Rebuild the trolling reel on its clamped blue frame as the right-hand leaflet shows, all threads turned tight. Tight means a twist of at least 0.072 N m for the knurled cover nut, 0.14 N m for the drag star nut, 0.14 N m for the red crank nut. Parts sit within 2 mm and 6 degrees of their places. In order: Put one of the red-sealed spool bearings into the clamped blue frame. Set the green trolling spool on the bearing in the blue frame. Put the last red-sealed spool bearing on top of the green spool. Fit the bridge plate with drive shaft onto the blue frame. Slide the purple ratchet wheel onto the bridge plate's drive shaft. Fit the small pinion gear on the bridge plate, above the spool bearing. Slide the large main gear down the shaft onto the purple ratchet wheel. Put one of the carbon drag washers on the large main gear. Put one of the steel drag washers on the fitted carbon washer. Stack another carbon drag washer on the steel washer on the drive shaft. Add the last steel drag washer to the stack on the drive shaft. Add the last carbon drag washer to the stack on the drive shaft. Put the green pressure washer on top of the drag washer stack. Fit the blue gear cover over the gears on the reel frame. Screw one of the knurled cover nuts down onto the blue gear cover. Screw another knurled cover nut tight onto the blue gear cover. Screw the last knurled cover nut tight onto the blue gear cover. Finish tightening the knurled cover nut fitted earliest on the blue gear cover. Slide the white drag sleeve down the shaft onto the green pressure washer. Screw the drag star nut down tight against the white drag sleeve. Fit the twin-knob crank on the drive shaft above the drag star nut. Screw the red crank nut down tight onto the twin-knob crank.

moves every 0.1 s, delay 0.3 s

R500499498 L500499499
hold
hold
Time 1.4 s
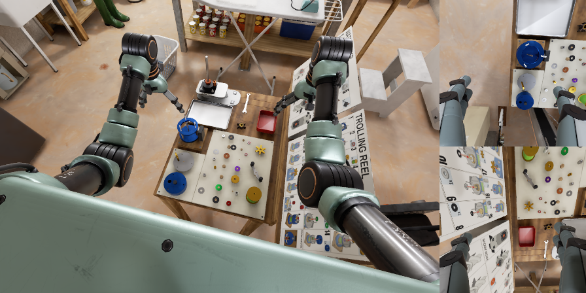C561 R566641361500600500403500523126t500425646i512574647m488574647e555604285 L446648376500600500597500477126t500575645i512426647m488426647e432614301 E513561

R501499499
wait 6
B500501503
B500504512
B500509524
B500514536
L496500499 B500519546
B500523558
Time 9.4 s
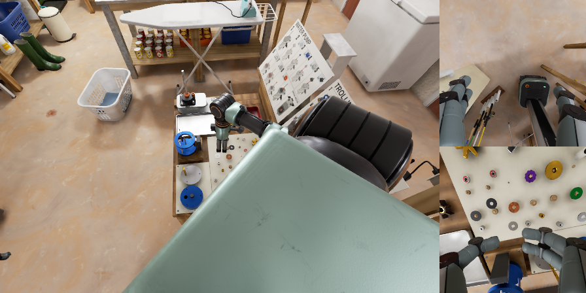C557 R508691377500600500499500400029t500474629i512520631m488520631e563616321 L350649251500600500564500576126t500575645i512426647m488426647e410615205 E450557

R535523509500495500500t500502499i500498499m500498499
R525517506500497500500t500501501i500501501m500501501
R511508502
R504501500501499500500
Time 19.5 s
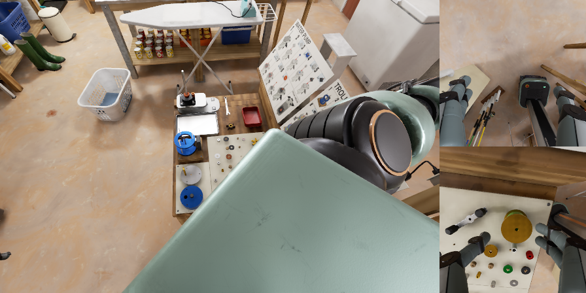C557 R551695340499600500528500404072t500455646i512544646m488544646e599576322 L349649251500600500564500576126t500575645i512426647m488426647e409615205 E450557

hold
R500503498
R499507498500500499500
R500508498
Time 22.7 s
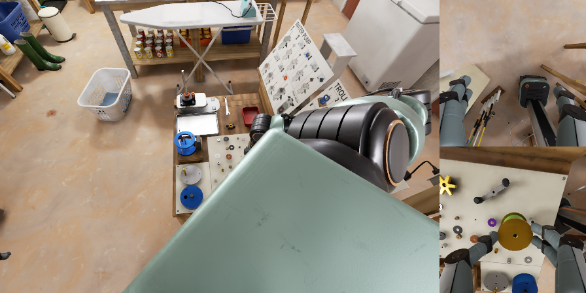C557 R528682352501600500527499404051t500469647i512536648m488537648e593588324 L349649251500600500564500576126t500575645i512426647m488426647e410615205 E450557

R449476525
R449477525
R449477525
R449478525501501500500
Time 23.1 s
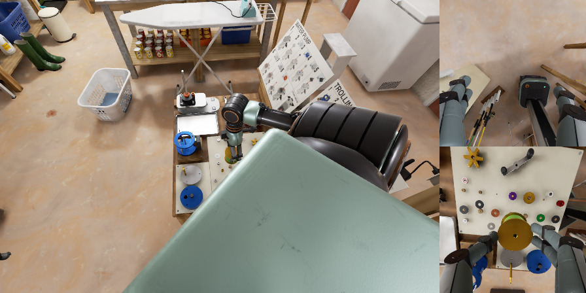C557 R503671364500600499527499404051t500469647i512536648m488537648e574609322 L349649251500600500564500576126t500575645i512426647m488426647e410615205 E450557

R447479525
R448483525
R447485525
R453492523
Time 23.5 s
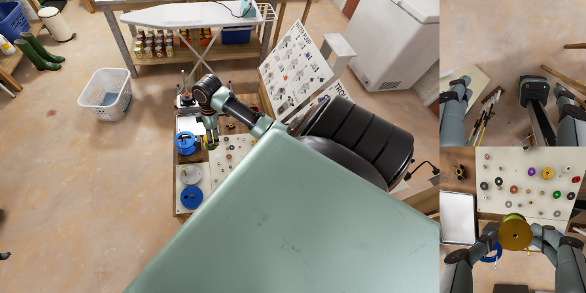C557 R485664373500600499526499404051t500469647i512536648m488537648e545619324 L350649251500600500564500576126t500575645i512426647m488426647e410615205 E450557

R460499520
R474508513
R486512507
R496509502
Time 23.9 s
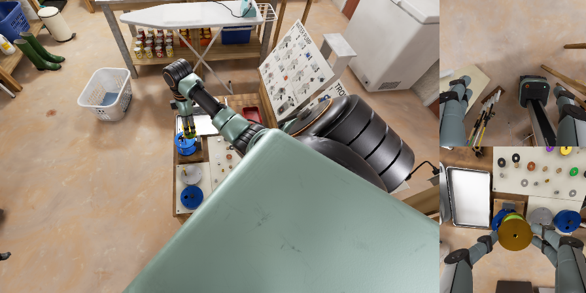C557 R465660383501600499526499404051t500469647i512536648m488537648e520616328 L350649250500600500564500576126t500575645i512426647m488426647e411615205 E450557

R500503500
hold
hold
R501507499499500500500
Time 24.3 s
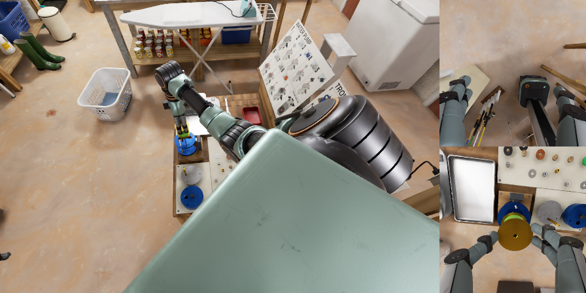C557 R460664385501600500526500404051t500469647i512536648m488537648e515615328 L350649250500600500564500576126t500575645i512426647m488426647e410615204 E450557

R501515500
R501517499499500500500
R501514499
R501515499
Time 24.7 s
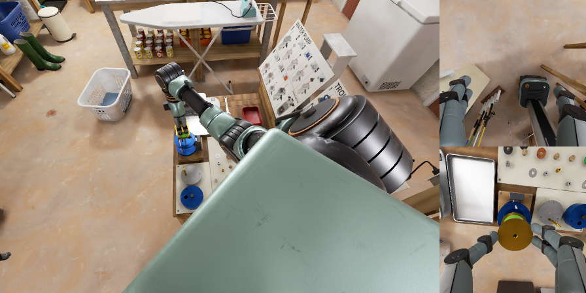C557 R461668386501600499526499404051t500469647i512536648m488537648e515615328 L350649250500600500564500576126t500575645i512426647m488426647e410615205 E450557

R501518499
R501520499
R501521500
R501521500
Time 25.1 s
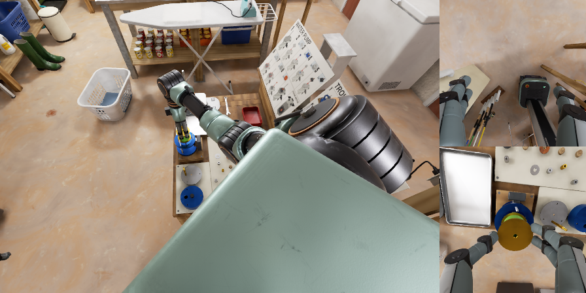C557 R460675385501600498526498404051t500469647i512536648m488537648e514615327 L350649250500600500564500576126t500575645i512426647m488426647e410615205 E450557

R501520499
R501511499
hold
hold
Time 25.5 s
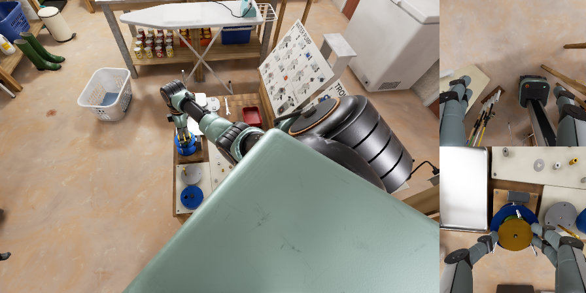C557 R461685386501600498526498404050t500469647i512536648m488537648e512615327 L350649250500600500564500576126t500575645i512426647m488426647e410615205 E450557

Rt500491500i500504500m500502500
Rt500489501i500507500m500504500
Rt500488501i500508500m500505500
Rt500492499i500503499m500503499
Rt500497498i500500499m500501499
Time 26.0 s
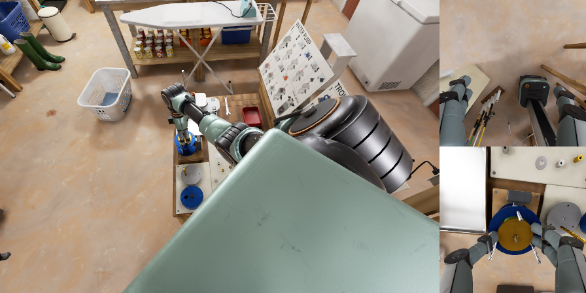C557 R460686386501600499526498404055t500466647i512538648m488538648e512615327 L350649250500600500564500576126t500575645i512426647m488426647e410615205 E450557

Rt500500498i500498499m500499499
hold
Rt500501500
hold
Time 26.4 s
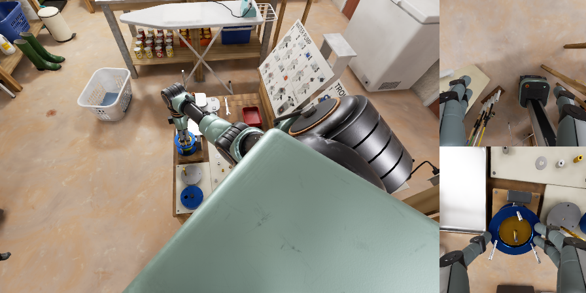C557 R461686386501600499526498404068t500457646i512542647m488541647e512615327 L350649250500600500564500576126t500575645i512426647m488426647e410615205 E450557

hold
R501495499t500503493i500495489m500495489
R501489499t500508488i500491484m500492484
R501481499t500509485i500492486m500492486
R501476499t500508490i500491493m500491493
R501475500t500506495i500490498m500490498
R504476500i500494499m500494499
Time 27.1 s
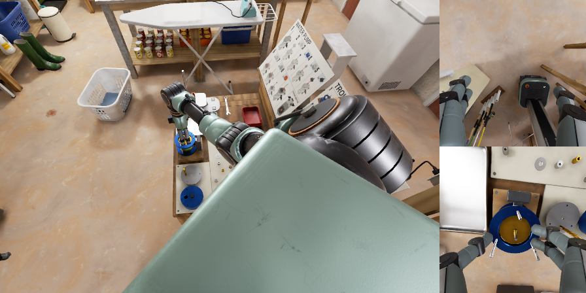C557 R461682386501600499526499404049t500465635i512532633m488532633e513615327 L350649250500600500564500576126t500575645i512426647m488426647e410615205 E450557

R511480502500501500500t500503499i500494499m500494499
R522486504500502500500t500505500i500496500
R535497506500503500500t500504500i500500499m500500499
R546507509500504500500t500504499i500499499m500499499
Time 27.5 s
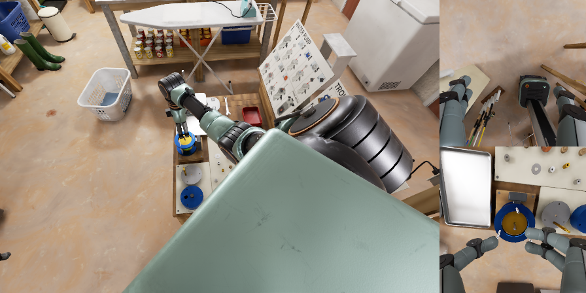C557 R461673386500600499526499403036t500471629i512524631m488524631e516615328 L350649250500600500564500576126t500575645i512426647m488426647e410615205 E450557

R552515510500505500500t500504500i500499500m500499500
R554520511500505501500t500500499m500499500
R553524510500505501500t500502499i500496499m500497499
R552526510500506500500t500500501i500499500m500500501
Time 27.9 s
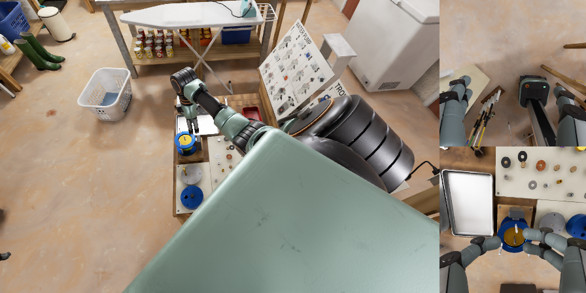C557 R479674390501600499520499402028t500477629i512521630m488521630e531617330 L350649250500600500564500576126t500575645i512426647m488426647e410615205 E450557

R551528509500507500500t500503500i500498499m500498500
R549528509501506500500t500500501i500500501m500500501
R549529509501506500500t500501501i500501501
R548530509501505500500
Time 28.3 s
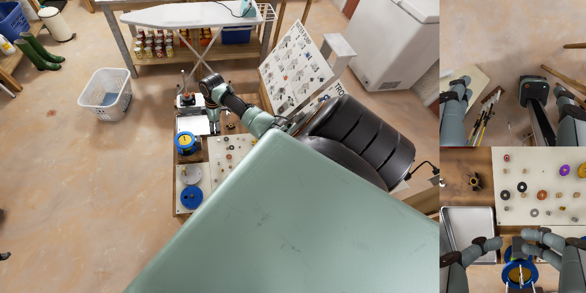C557 R498684394500600499513499401025t500478629i512519630m488520630e547615331 L350649250500600500564500576126t500575645i512426647m488426647e410615205 E450557

R546531509501504500500t500501500
R542530508501504500500
R531523506
R520516503500502500500
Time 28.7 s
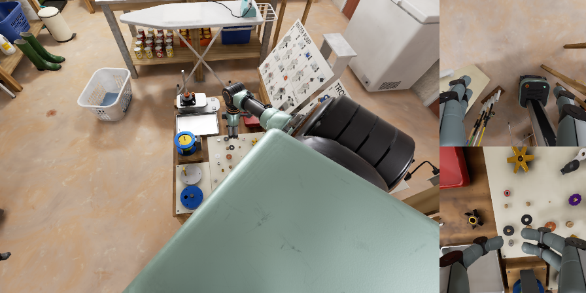C557 R518697398500600500505500400024t500479630i512520631m488520630e554612331 L350649251500600500564500576126t500575645i512426647m488426647e410615205 E450557

R509508500
R502502499
hold
hold
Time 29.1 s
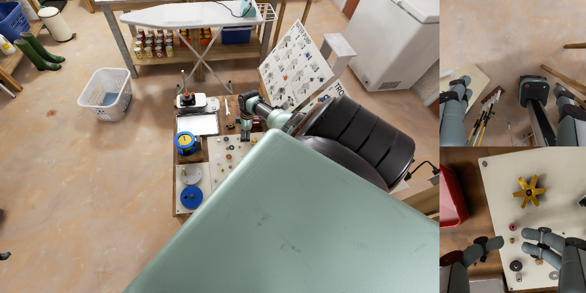C557 R530706400500600499501499400024t500479630i512520631m488520630e552611333 L349649250500600500564500576126t500575645i512426647m488426647e410615205 E450557

R501505498501500500500
R501512498
R500514498
R499510499
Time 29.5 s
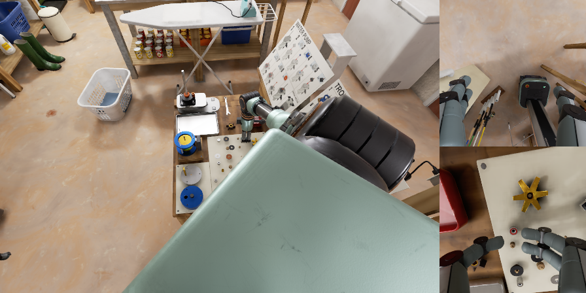C557 R530707400500600500501500400024t500479630i512520631m488520630e551612333 L350649251500600500564500576126t500575645i512426647m488426647e410615205 E450557

R500506499
R500503499
hold
hold
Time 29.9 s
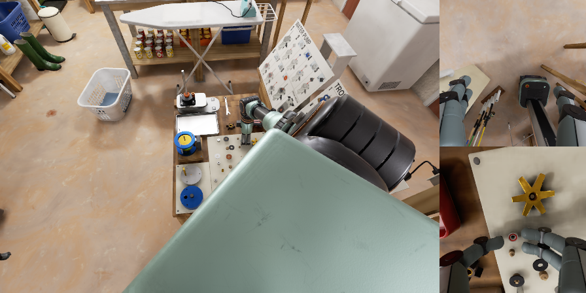C557 R530712400500600500501500400024t500479630i512520631m488520630e546612334 L350649250500600500564500576126t500575645i512426647m488426647e410615205 E450557

hold
hold
hold
hold
hold
